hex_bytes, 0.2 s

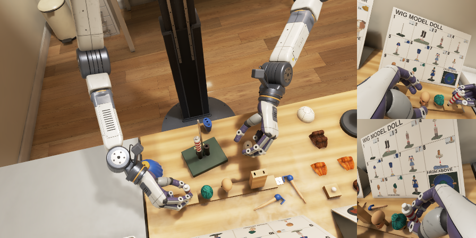R -98 785 264, 83 54 13, 16 0 -99, 12, tips 15 33 124, 24 60 126, 6 60 125, -10 40 61, -21 40 54. L 78 707 368, -74 57 -34, -42 1 91, 32, tips 15 -24 125, 24 -70 125, 7 -70 125, -10 -41 66, -22 -39 59. Base. Camera 861, -13 82 55, 99 15 0

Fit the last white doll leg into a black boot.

8457F97D1800800800FFF8008008008008008008008008008017FF7E37FF8087F4800800800800800800AA3800800800800800800800800800800800800800800800800800800
